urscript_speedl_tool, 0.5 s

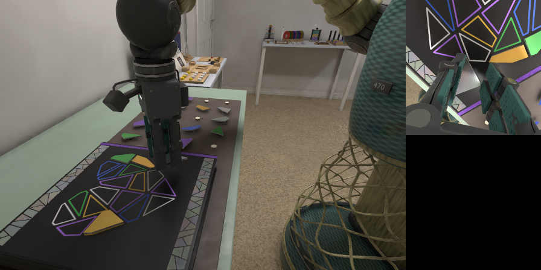R -74 237 346, 0 100 0, -43 0 90, 33. Camera 1110, 0 50 87, 100 0 0

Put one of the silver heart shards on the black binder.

speedl(in_tool([0.090, -0.123, 0.016, 0.00, -0.01, -0.43]), a=5)
rq_move(188)
